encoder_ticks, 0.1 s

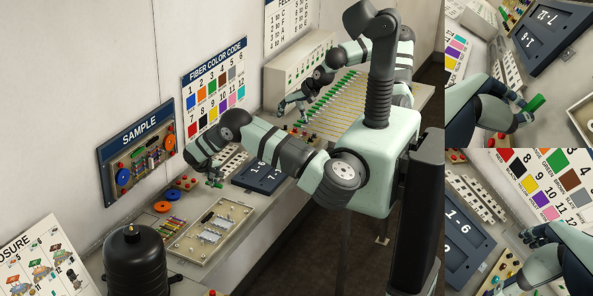R joints 160 64 30 135 58 10 -29, 429 -291 178, 0 1 -100, 100 0 0, 81, tips 13 -10 103, 18 89 104, 3 90 105, -11 90 102. L joints 112 -1 8 73 -35 -23 -59, 561 12 43, 4 -6 -100, -16 99 -6, 0, tips 13 -30 104, 14 -50 105, 6 -36 57, -8 -34 50. Torso joints 793. Base. Camera -364 1410 1194, 46 -72 -52, -85 -52 -2
3872,2771,2389,3585,2713,2157,1721,81,13,-10,103,18,89,104,3,90,105,-11,90,102,3320,2035,2143,2879,1650,1789,1373,0,13,-30,104,14,-50,105,6,-36,57,-8,-34,50,793,0,0,2048

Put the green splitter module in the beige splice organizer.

3870,2770,2389,3584,2712,2158,1721,81,13,-10,103,18,89,104,3,90,105,-11,90,102,3421,2065,2102,3095,1696,1998,1417,0,14,-40,101,15,-42,102,6,-37,54,-8,-34,49,793,0,0,2048
